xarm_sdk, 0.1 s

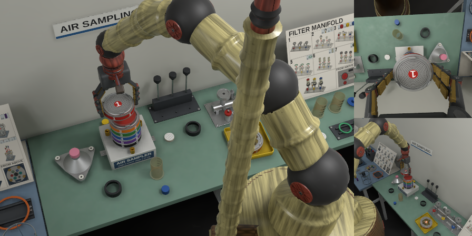R 530 492 260, 0 0 -100, -33 94 1, 106. Base. Camera -508 321 1500, 62 -1 -78, -2 -100 1
arm.set_servo_cartesian([530.5, 492.1, 260.5, 179.7, -0.2, -160.8])
arm.set_gripper_position(686)
base.move(0.0, 0.0, 0.0)

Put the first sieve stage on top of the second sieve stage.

arm.set_servo_cartesian([547.0, 481.3, 240.3, 180.0, 0.0, -160.8])
arm.set_gripper_position(616)
base.move(0.0, -0.1, 0.0)
